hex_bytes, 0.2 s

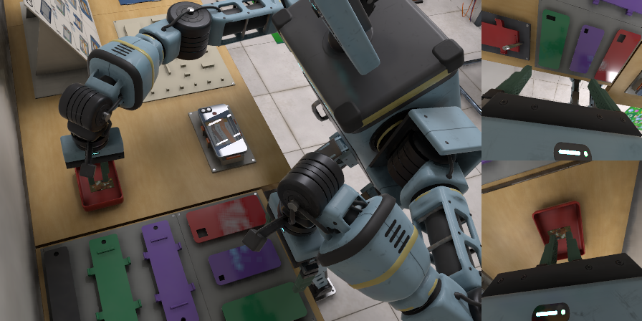R -226 824 577, -5 100 -1, -94 -5 -35, 18. L 144 716 360, 0 100 0, -36 0 93, 110. Base. Camera 867, 7 79 61, 100 -9 0

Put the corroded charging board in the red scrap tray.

7B673065982C8018018BE800800800800800800000800800800
